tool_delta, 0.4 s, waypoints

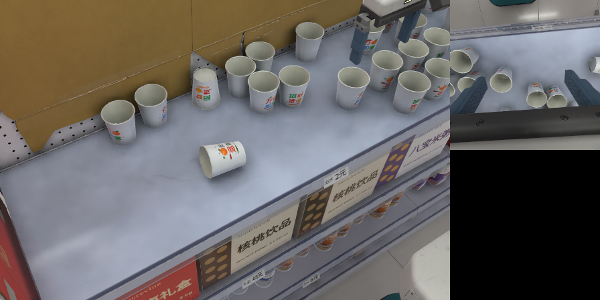R 287 542 690, 0 100 0, -85 0 -52, 110. Camera 833, 0 78 63, 100 0 0

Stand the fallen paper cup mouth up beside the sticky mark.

R494519510501499503480
